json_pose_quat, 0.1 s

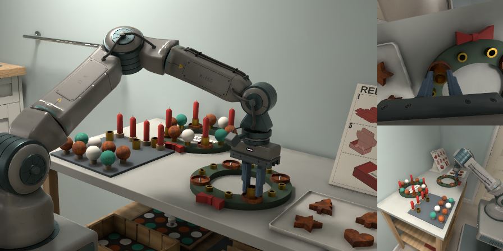R 466 -349 46, 1 -1 -100, 10 99 -1, 25. Base. Camera -450 -787 491, 79 55 -28, 58 -82 3
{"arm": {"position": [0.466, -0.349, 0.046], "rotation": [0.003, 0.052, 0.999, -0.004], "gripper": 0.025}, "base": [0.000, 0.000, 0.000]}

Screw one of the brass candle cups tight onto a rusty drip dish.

{"arm": {"position": [0.466, -0.349, 0.045], "gripper": 0.040}}
